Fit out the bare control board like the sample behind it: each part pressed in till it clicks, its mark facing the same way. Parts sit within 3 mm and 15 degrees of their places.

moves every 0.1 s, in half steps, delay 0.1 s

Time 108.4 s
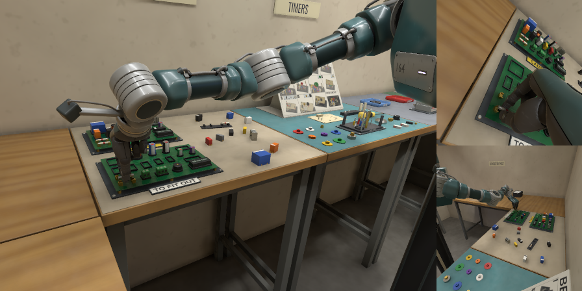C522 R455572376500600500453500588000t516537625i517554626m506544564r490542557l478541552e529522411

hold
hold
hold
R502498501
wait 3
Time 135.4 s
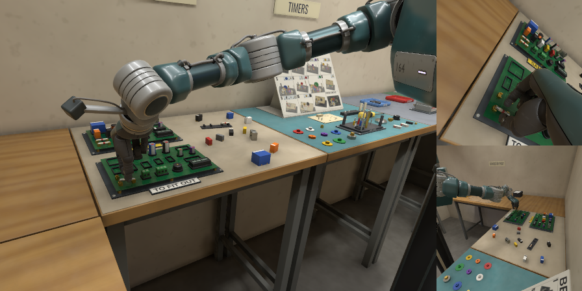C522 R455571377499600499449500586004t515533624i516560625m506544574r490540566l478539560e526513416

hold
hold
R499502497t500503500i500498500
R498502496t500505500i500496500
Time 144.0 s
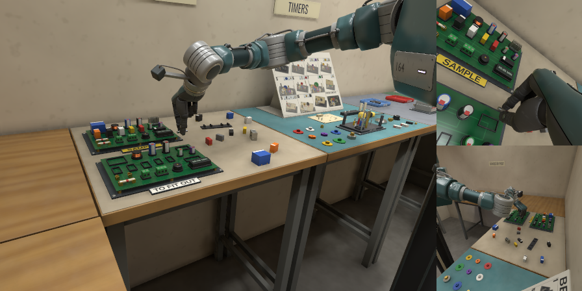C522 R474565426500600499453501588000t515536625i516552626m506545564r490542558l479541552e540512468

R432498369500492500500e432502379
R435498368e441498370
R435506368502496501500e453494364
R435520371501496503500
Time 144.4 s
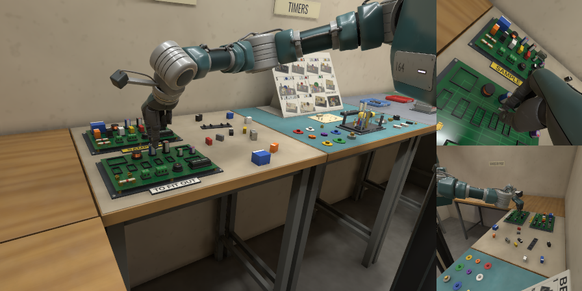C522 R460565400501600500450501587000t515536625i516552626m506545564r490542558l479541552e528512441

R445532390
R462536421499498502500
R480530458
hold
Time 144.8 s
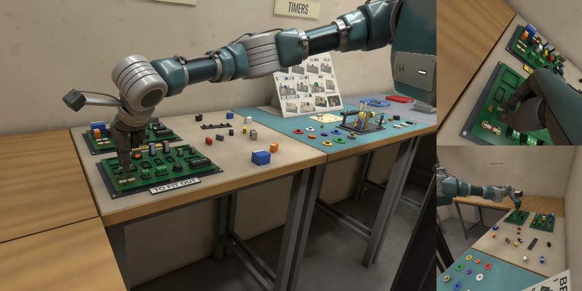C522 R451572382500600500449500586000t515536625i516552626m506545564r490542558l479541552e526513419

R501504498
hold
hold
hold
Rt503512496
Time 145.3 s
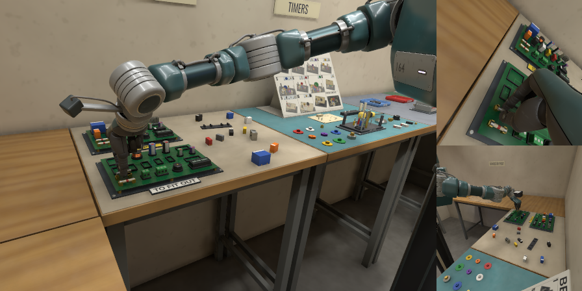C522 R451572382500600499449501586000t515536625i516552626m506545564r490542558l479541552e526513418

R502500501
hold
hold
hold
R501498503492500494500
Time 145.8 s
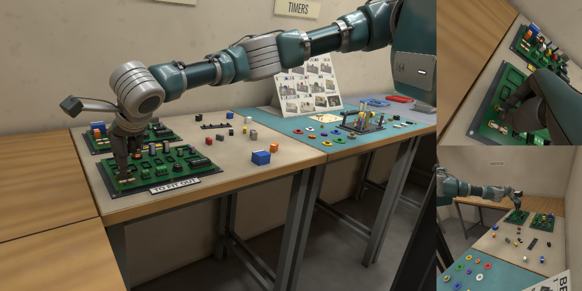C522 R451572382500600499449501586000t516536625i516552626m506545564r490542558l479541552e526513418

R501498506483502489500e497486512
R499498509477502487500
R498498506477502487500
R501500503485500490500
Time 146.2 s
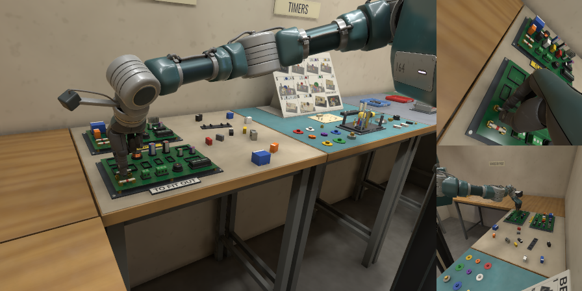C522 R451572383507599488450514585000t516536625i516552626m506545564r490542558l479541552e525511422

hold
hold
hold
R503500499498500503500e498496506
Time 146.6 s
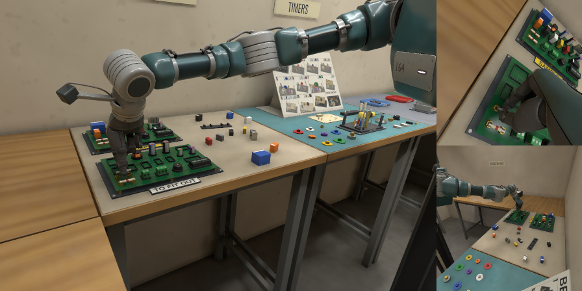C522 R451572383510598483450519585000t516536625i516552626m506545564r490542558l479541552e525511422

R503502499497498505500
R502502501
R503502499
R503504499
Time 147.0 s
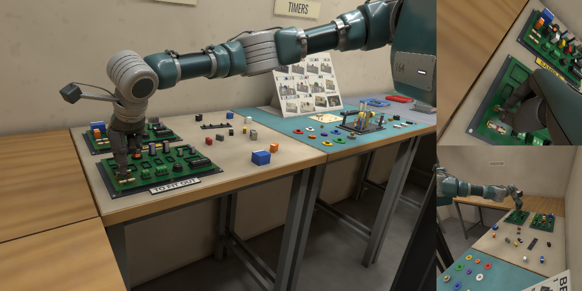C522 R451573383508598482449520584000t516536625i516552626m506545564r490542558l479541552e525511424

hold
R501502498
R501502498
hold
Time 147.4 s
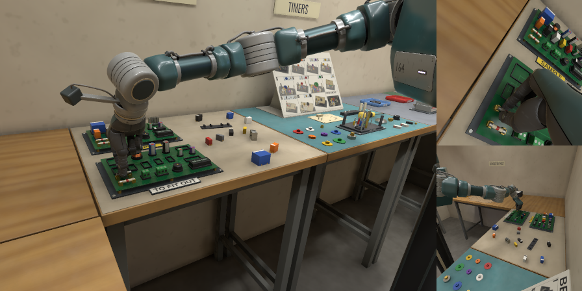C522 R451574383508598482449520584000t516536625i516552626m506545564r490542558l479541552e525512424

hold
hold
Rt500506498i500497499
R504502498t500501500i500501500
Rt500499500
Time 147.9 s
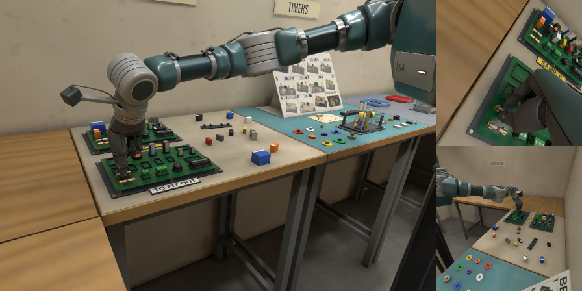C522 R451574383508598482449520584000t516535625i516552626m506545564r490542558l479541552e525512424

Rt500499500i499502501
Rt500498500i499503501
R504498498t500498500i499504501
R503492495509500504500t500495499i499509499m500499504r500500502l500499502
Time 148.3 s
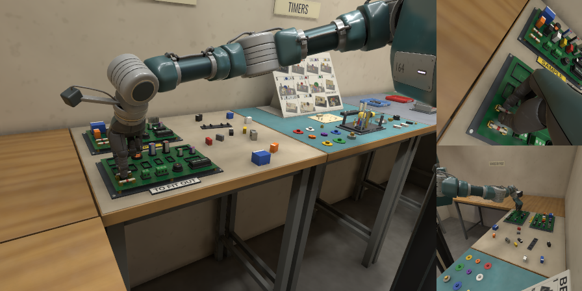C522 R451574383508598482449520584002t515533625i516555627m506545564r490542558l479541552e525512424

R505488493520500509500t500498499i499509498m500500506r500500504l500498503
R505484489525500512500t500500499i500506498m500501505r500499503l501498503
R505484489525500512500t500502500i500502500m500501504l501498503
R503490492516500508500i500499501r500500502l501499503
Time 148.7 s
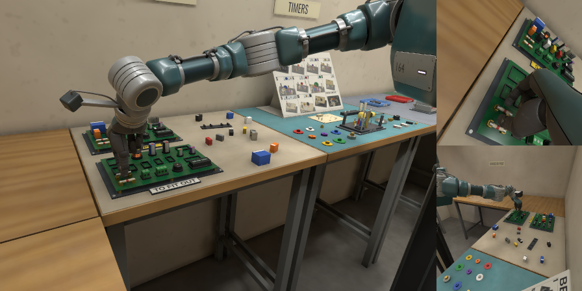C522 R451572382501600497449503586007t516532624i516562625m506545570r490541561l479539556e525511420

R502496497r500500502l500500502
Rm500500502r500500502l500500502
Rr500500502
Rr500500502
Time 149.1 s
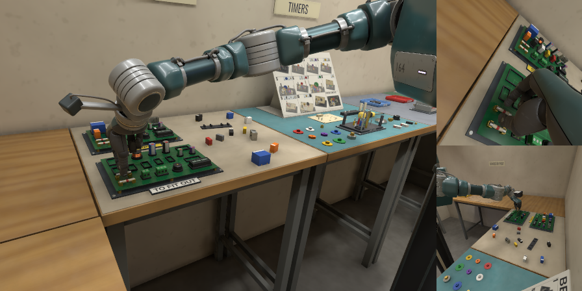C522 R451571382500600500448500586005t516533625i516561626m506545573r490541564l479538558e525511419

R504490498500496500500t499495500i499505500m500499501r500500502l500501501
R503478499500488500500t499490500i499510500
R503472499498468499500t500487500i500513500r500499501
R503482499498444499500m500499501
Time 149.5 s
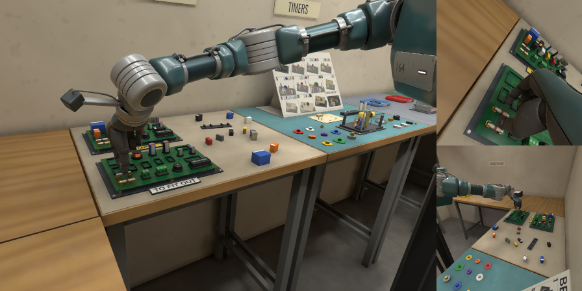C522 R451568382500600499440501580017t515524625i515570626m507544574r490541566l478539559e525509423

R503492499498426499500e504486580
R503498499498418496500e510488582
R501498498498416496500
R502500497498416496500
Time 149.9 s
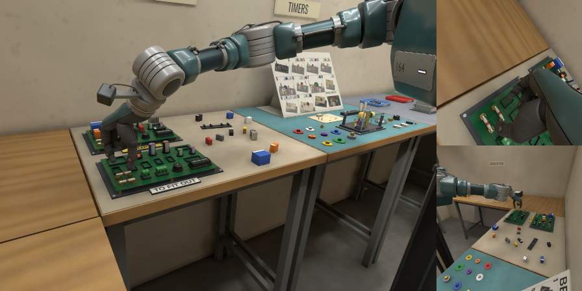C522 R451567382503600499407503538025t515519625i515575626m507543575r490540566l478539559e526507439

R502498497499416497500
R502498497499416497500e513492548
R502500497499416497500
R501504498501420496500
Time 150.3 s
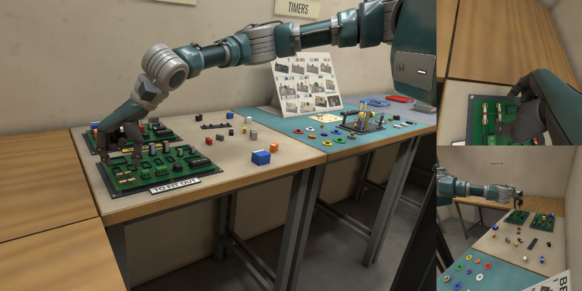C522 R452567382505600501402505480025t515519625i515575626m507543575r490540566l478539559e529506449

R501512498499432497500
R501520498501454498500
R501520498500476500500
R502512497500490500500
